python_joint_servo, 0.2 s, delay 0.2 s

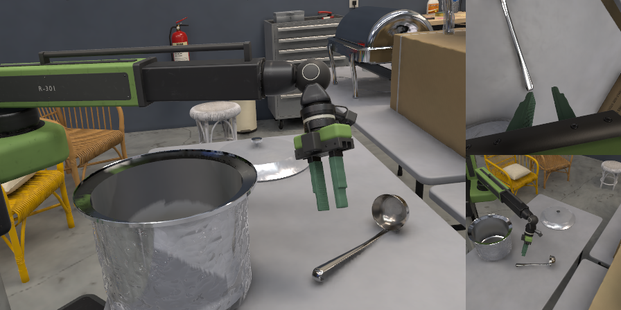R joints 64 233 -29 -80 -54, 293 -770 884, -35 -37 -86, -4 -91 41, 33. Torso joints 604. Camera -419 -1166 1287, 70 63 -34, 65 -76 -8
arm.servo_j([1.113, 0.233, -0.508, -1.395, -0.947])
arm.gripper.move(0.033)
torso.move(0.604)

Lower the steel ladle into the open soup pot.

arm.servo_j([1.118, 0.237, -0.518, -1.406, -0.959])
